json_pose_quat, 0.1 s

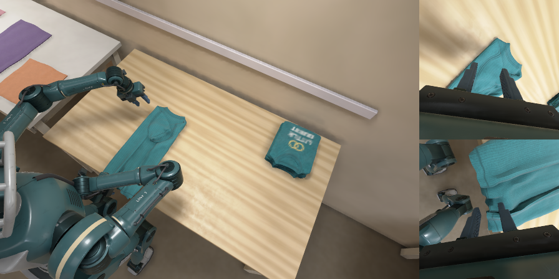R 234 -23 838, 30 -2 -95, 95 0 30, 35. L 619 91 923, 24 -21 -95, 53 -79 31, 45. Base. Camera 170 -491 1844, 42 20 -89, 49 -87 3
{"right": {"position": [0.234, -0.023, 0.838], "rotation": [0.112, 0.700, 0.698, 0.102], "gripper": 0.035}, "left": {"position": [0.619, 0.091, 0.923], "rotation": [0.139, 0.942, 0.295, 0.084], "gripper": 0.045}, "base": [0.000, 0.000, 0.000]}

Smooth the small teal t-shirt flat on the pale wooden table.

{"right": {"position": [0.242, -0.026, 0.855], "rotation": [0.087, 0.742, 0.657, 0.098]}, "left": {"position": [0.619, 0.091, 0.924], "rotation": [0.139, 0.938, 0.308, 0.076]}}
